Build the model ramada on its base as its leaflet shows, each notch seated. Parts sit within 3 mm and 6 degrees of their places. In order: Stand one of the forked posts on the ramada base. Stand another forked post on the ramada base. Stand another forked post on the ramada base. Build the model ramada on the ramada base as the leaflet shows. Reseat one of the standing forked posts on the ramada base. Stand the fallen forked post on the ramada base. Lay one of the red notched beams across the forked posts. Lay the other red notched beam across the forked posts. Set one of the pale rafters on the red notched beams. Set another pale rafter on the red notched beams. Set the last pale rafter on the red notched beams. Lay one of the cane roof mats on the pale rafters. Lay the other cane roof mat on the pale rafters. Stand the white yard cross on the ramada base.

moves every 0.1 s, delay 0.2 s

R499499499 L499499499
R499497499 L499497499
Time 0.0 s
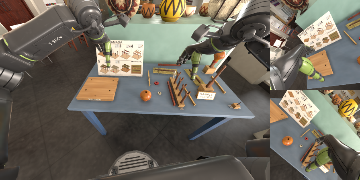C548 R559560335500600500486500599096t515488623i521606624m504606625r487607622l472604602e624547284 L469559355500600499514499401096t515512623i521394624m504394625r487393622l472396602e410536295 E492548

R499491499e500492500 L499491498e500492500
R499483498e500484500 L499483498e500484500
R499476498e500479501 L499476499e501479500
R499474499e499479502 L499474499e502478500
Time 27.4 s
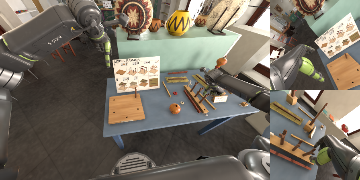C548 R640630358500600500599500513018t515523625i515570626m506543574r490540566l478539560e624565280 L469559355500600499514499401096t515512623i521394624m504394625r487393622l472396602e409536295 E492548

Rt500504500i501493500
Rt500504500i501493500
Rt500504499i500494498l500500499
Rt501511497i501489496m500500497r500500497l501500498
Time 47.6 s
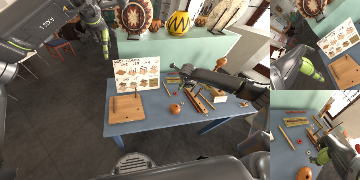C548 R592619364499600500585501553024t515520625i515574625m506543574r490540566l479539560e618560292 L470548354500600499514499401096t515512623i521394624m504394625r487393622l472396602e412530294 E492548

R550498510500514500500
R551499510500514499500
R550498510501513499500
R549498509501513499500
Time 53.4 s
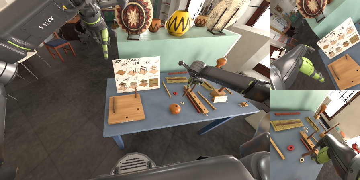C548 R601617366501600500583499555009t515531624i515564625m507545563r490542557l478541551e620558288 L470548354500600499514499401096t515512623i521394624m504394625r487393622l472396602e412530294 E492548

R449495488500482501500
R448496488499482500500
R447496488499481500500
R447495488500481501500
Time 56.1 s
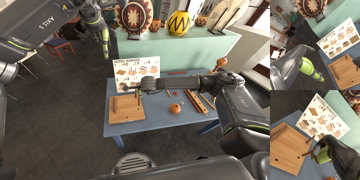C548 R511619347501600500485500599009t515531624i515564625m507545562r490543556l478541551e590563314 L470548354500600499514499401096t515512623i521394624m504394625r487393622l472396602e413530294 E492548

hold
Rl501499501
hold
Rl501499501
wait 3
R498503496
R497507492501500501500
R497509491
R497509493
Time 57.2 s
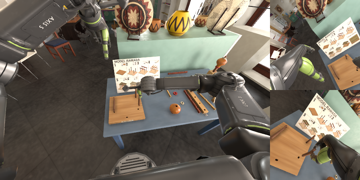C548 R511619346501600500485500599009t515531624i515564625m507545562r490543556l479539553e589564314 L470548354500600499514499401096t515512623i521394624m504394625r487393622l472396602e413530294 E492548

R498509496500499500500
R499508498
R500505499
R500503499
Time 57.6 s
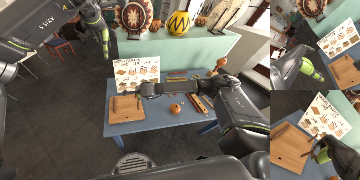C548 R509624344500600501484500599009t515531624i515564625m507545562r490543556l479539553e589566314 L470548354500600499514499401096t515512623i521394624m504394625r487393622l472396602e413530294 E492548

hold
hold
hold
R500500498
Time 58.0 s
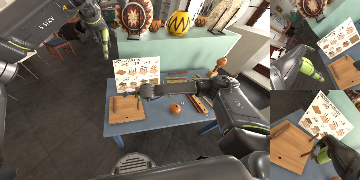C548 R510626344500600501484500599009t515531624i515564625m507545562r490543556l479539553e589567313 L470548354500600499514499401096t515512623i521394624m504394625r487393622l472396602e413530294 E492548

R500501498
R500503498
R500503499
R500503499
R500502499
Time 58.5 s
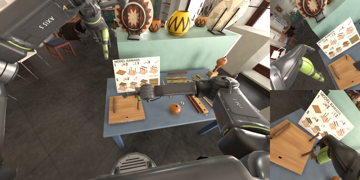C548 R510627343500600500484500599009t515531624i515564625m507545562r490543556l479539553e589568313 L470548354500600499514499401096t515512623i521394624m504394625r487393622l472396602e413530294 E492548

hold
hold
hold
R500503499
R500507499
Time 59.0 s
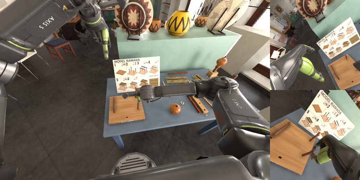C548 R510628343500600501484500599009t515531624i515564625m507545562r490543556l479539553e589569313 L470548354500600499514499401096t515512623i521394624m504394625r487393622l472396602e413530294 E492548

R500507499
R500504499
hold
R499500499
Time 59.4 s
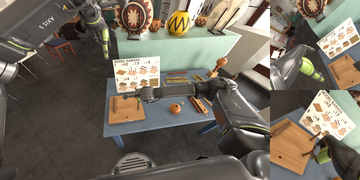C548 R510631343500600501484500599009t515531624i515564625m507545562r490543556l479539553e589570313 L470548354500600499514499401096t515512623i521394624m504394625r487393622l472396602e413530294 E492548

hold
R500499499
Rt501512497i502489497l500499501
R500498499t500504499i500496499
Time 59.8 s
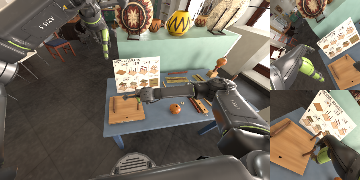C548 R510631343500600501484500599009t515531624i515564625m507545562r490543556l479539553e588570313 L470548354500600499514499401096t515512623i521394624m504394625r487393622l472396602e413530294 E492548

Rt500499500i500501500l500501500
R500498499t500497500i500503500l500501500
Rt500495500i500505500
Rt500490500i500509500m500499505r500498504l500500502
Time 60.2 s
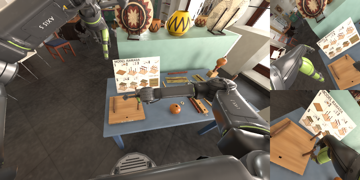C548 R510631343500600501484500599011t515529624i515566625m507545562r490543556l478539553e589570313 L470548354500600499514499401096t515512623i521394624m504394625r487393622l472396602e413530294 E492548

Rt500492500i500506500m500498507r500499503l500500503
Rt500495500m500499508r500498507l501500503
Rm500500506r500499504l500500503
Rm500500505l501500502
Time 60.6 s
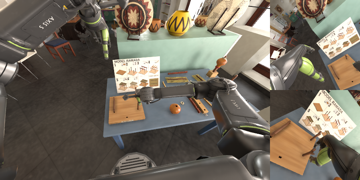C548 R510631343500600501484500599023t515520624i515573625m507543568r490542559l478540555e589570313 L470548354500600499514499401096t515512623i521394624m504394625r487393622l472396602e413530294 E492548

Ri500501500r500500502l500500502
Rr500500502
Rr500500502l500500502
R500498499r500500502
R500497499r500500502
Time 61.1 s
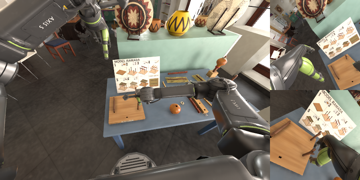C548 R510631343500600501484500599024t515519624i515574625m507543574r490541564l478539559e589570313 L470548354500600499514499401096t515512623i521394624m504394625r487393622l472396602e413530294 E492548

R500490499
R501483498500501500500
R511479498500503500500
R524478498500506500500
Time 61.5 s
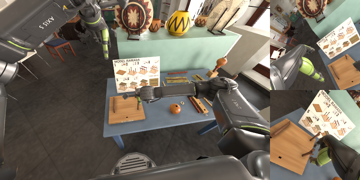C548 R510628343500600501484499599024t515519624i515574625m507543574r490541566l478539560e589569313 L470548354500600499514499401096t515512623i521394624m504394625r487393622l472396602e413530294 E492548

R538483497500511500500
R548489496500515500500
R552495496500516500500
R553497497500517499500
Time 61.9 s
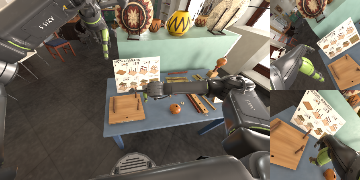C548 R523620342500600501497499600024t515519624i515574625m507543574r490541566l478539560e597565310 L470548354500600499514499401096t515512623i521394624m504394625r487393622l472396602e413530294 E492548

R552498496500517499500
R552498496500517500500
R552498496500517500500
R552499496499517499500
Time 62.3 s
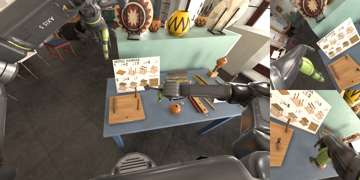C548 R546620341500600501523499597024t515519624i515574625m507543574r490541566l478539560e611563298 L470548354500600499514499401096t515512623i521394624m504394625r487393622l472396602e412530294 E492548

R552499496499516499500
R552499497500517500500
R552498497500517500500
R551498496500517500500
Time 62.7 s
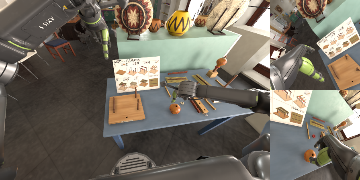C548 R569619340501600500547500588024t515519624i515574625m507543574r490541566l478539560e623560284 L470548354500600499514499401096t515512623i521394624m504394625r487393622l472396602e412530294 E492548

R551498496500517499500
R552498496500517499500
R552499496500517500500
R551499496500516500500
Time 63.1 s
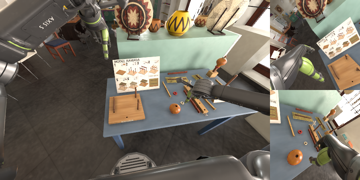C548 R590619339500600500566500575024t515519624i515574625m507543574r490541566l478539560e630557271 L470548355500600499514499401096t515512623i521394624m504394625r487393622l472396602e412530295 E492548

R552498496500517499500
R552498497500517499500
R552498497501517500500
R551498496501517500500
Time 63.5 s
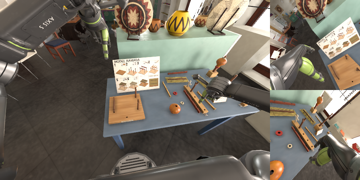C548 R613619337500600500583500556024t515519624i515574625m507543574r490541566l478539560e633555261 L470548355500600499514499401096t515512623i521394624m504394625r487393622l472396602e412530295 E492548

R552498496500517499500
R551498496500516500500
R552497496500517500500
R552498496500517499500
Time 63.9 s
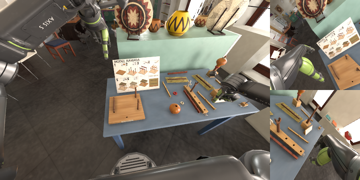C548 R639619336500600500595500530024t515519624i515574625m507543574r490541566l478539560e634553256 L469548355500600499514499401096t515512623i521394624m504394625r487393622l472396602e412530295 E492548

R551498496500516499500
R551498497500517499500
R551498497501517499500
R549498496501516499500
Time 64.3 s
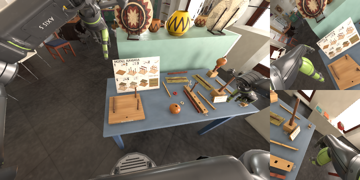C548 R663618334500600500600500504024t515519624i515574625m507543574r490541566l478539560e633554258 L469548355500600499514499401096t515512623i521394624m504394625r487393622l472396602e412530295 E492548

R540498496500513499500
R528498498500509500500e494502520 Le502500501
R514498499500505499500
hold
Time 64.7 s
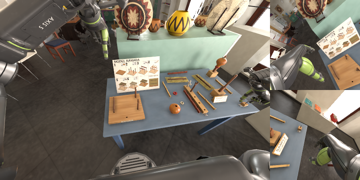C548 R681618333500600500599500484024t515519624i515574625m507543574r490541566l478539560e631556266 L469548355500600499514499401096t515512623i521394624m504394625r487393622l472396602e412530294 E492548

hold
hold
hold
hold
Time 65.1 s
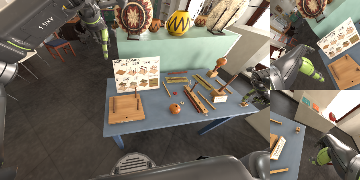C548 R685618333500600500598500480024t515519624i515574625m507543574r490541566l478539560e630556268 L469548354500600499514499401096t515512623i521394624m504394625r487393622l472396602e412530294 E492548

hold
R498498499
hold
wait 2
B500500504
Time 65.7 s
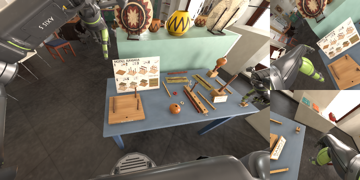C548 R685618333500600500598500480024t515519624i515574625m507543574r490541566l478539560e630556268 L469548355500600499514499401096t515512623i521394624m504394625r487393622l472396602e412530294 E492548

B500500516
B500501533
B499502549
B499502559
B499501565
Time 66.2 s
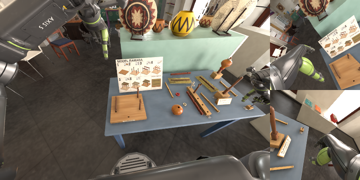C548 R685619333500600500598500480024t515519624i515574625m507543574r490541566l478539560e630556268 L469548355499600499514499401096t515512623i521394624m504394625r487393622l472396602e411530295 E492548

B499501564
B499502560
B499502551
B500501537
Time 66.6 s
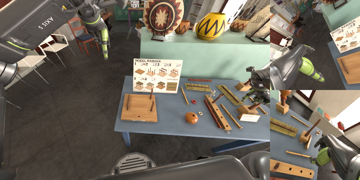C548 R685618333500600500598500480024t515519624i515574625m507543574r490541566l478539560e631556268 L469548354500600499514499401096t515512623i521394624m504394625r487393622l472396602e412530294 E492548

B500500520
hold
hold
hold
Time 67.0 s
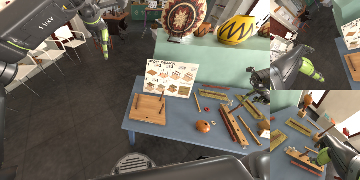C548 R685618333501600500598499480024t515519624i515574625m507543574r490541566l478539560e631556269 L469548354500600499514499401096t515512623i521394624m504394625r487393622l472396602e412530294 E492548

hold
hold
hold
hold
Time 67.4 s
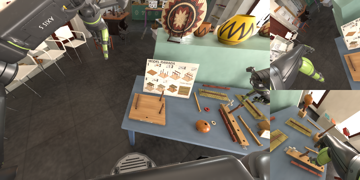C548 R685619333500600500598500480024t515519624i515574625m507543574r490541566l478539560e630556268 L469548354499600499514499401096t515512623i521394624m504394625r487393622l472396602e411530295 E492548

hold
hold
hold
hold
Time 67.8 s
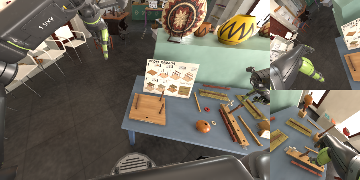C548 R685618333500600500598500480024t515519624i515574625m507543574r490541566l478539560e630556268 L469548355500600499514499401096t515512623i521394624m504394625r487393622l472396602e412530294 E492548

hold
hold
hold
R499498498
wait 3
R500508500t500502500i500499500
R501519501500501499500t501508499i501493499m500500499r500500499l501500498
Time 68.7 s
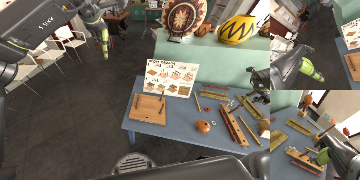C548 R685618333500600500598500480024t515519624i515574625m507543574r490541566l478539560e630556268 L469548355500600499514499401096t515512623i521394624m504394625r487393622l472396602e412530294 E492548

R500524500t500503500i500498500m499500500r500499500l501500500
R500523499t501509499i501492499m500500498r500500498l501500498
R499516499t499496501i499503501m500500501r500500501l500500501
R499507498
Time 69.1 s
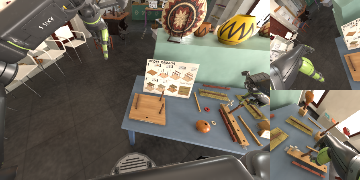C548 R686627334501600500598499479018t515524624i516571625m506543574r490540565l479539559e629558271 L469548355500600499514499401096t515512623i521394624m504394625r487393622l472396602e412530294 E492548

R499501498
hold
hold
hold
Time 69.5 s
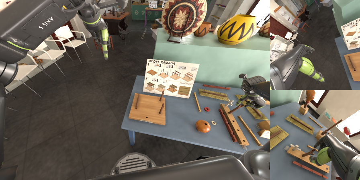C548 R686631333501600500598499479022t515521625i515573625m506543574r490540566l479539560e629559272 L469548354500600499514499401096t515512623i521394624m504394625r487393622l472396602e412530294 E492548

hold
Rt500507500i500495500
hold
Rt500507500i500494500
Rt500506500i500494500
Rt500505500i500494500
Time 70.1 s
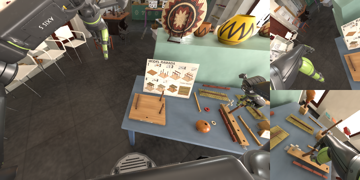C548 R686631334501600500598499479015t515526625i515569626m506543574r490540566l479539560e629559272 L469548354500600499514499401096t515512623i521394624m504394625r487393622l472396602e412530294 E492548

Rt500505500i500494500
Rt501505498i501495498
Rt501511496i502489496m500500497r500500497l500500498
Rt502517494i503483494
Rt501518494m500500497r500500497l501500497
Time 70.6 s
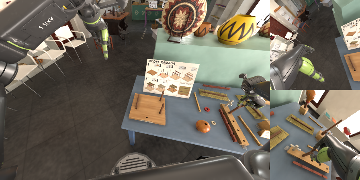C548 R686630334501600500598499479010t515530625i515565626m506543574r490540566l479539560e629559272 L469548355500600499514499401096t515512623i521394624m504394625r487393622l472396602e412530294 E492548

R499496499m500500497r500500497
R499492499m500500497r500500497l501501498
R499487499t502516495m500500497r500500497l500500498
R499483498m500500497r500500497l500500498
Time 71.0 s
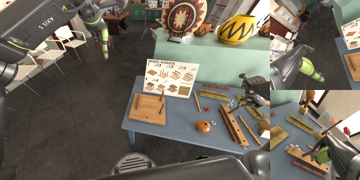C548 R686630334501600500598499479008t515531624i516564625m507544571r490540563l479539557e629559272 L469548354500600499514499401096t515512623i521394624m504394625r487393622l472396602e412530294 E492548

R492479500500499500500
R481476503500496500500m500500497r500501497l500501498
R468476506500492500500
R457479508500489500500m500500497l500501498
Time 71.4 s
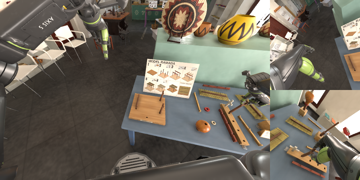C548 R684624334501600500598499479008t515531624i516564625m507544567r491540559l479540554e630557270 L469548354500600499514499401096t515512623i521394624m504394625r487393622l472396602e411530294 E492548

R451481510500487500500
R449484511499486500500m500501498r499501499l500501498
R448485512499485501500
R448486511500486501500
